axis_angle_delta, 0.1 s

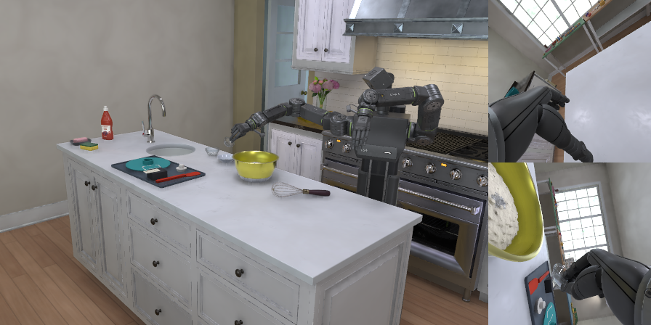R 373 -701 170, 37 -62 -69, 91 11 40, 0, tips 13 34 104, 20 43 106, 6 45 105, -9 36 47, -18 35 43. L 572 -35 274, 0 0 -100, -100 0 0, 81, tips 13 10 103, 18 -89 104, 3 -90 105, -11 -90 102, -24 -88 86. Base. Camera 2339 239 711, -87 -39 -29, -41 91 2

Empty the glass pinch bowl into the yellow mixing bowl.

right position: -0.5 -2.5 -1.8; rotation: 0.88 -0.31 -0.37 8.1; thumb: 0.6 3.1 -1.8; index: -0.5 -1.7 -0.9; middle: -0.3 -1.8 -1.2; ring: 0.0 0.0 0.0; little: 0.0 0.0 0.0
left position: 0.0 0.0 0.0
